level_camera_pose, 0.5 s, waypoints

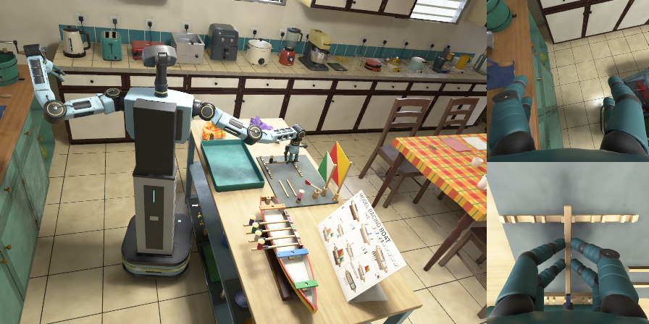R 479 1155 1613, 1 100 0, 28 0 -96, 3, tips 18 -9 130, 19 10 131, -19 10 131, -19 -10 131. L -914 815 1639, -13 78 61, 99 8 11, 112, tips 19 66 131, 19 -66 131, -19 -66 131, -19 66 131. Base. Camera 1211, 10 60 80, 99 -16 0
R620789653501600500528500404003t500500500i500500500m500500500r500500500 L272704660487578561599508511112t500500500i500500500m500500500r500500500 B500500500

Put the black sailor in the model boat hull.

R609757642534594505530494405000t500512494i500481490m500481490r500518491 L271704659
